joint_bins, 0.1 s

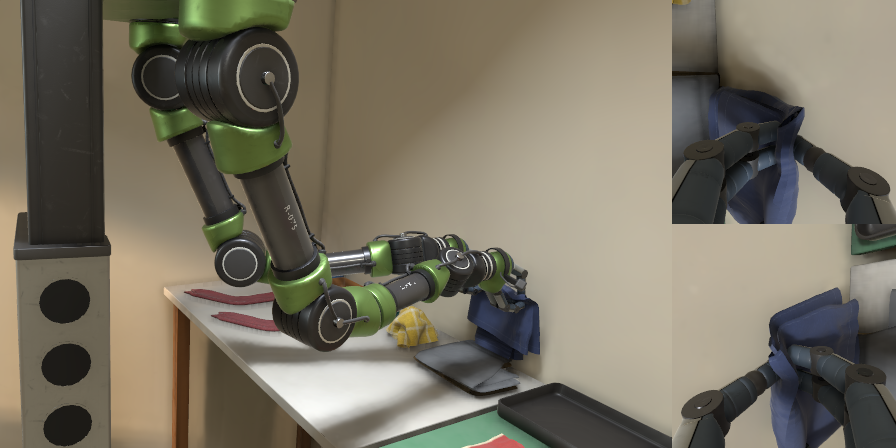R joints -17 19 80 -58 -12 -121, 780 -42 985, 78 13 -61, -61 -4 -79, 2, tips 0 -8 144, 12 11 146, -12 11 146. L joints -19 17 82 -76 -26 -105, 766 80 984, 78 7 -62, 61 8 79, 2, tips 0 10 144, 12 -9 145, -12 -9 146. Torso joints 655. Base. Camera -145 -981 1376, 44 88 -20, 90 -44 6

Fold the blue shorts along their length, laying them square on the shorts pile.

128 126 129 123 128 133 0 128 128 128 128 128 128 128 128 128 128 126 129 126 128 130 0 128 128 128 128 128 128 128 128 128 128 128 128 128
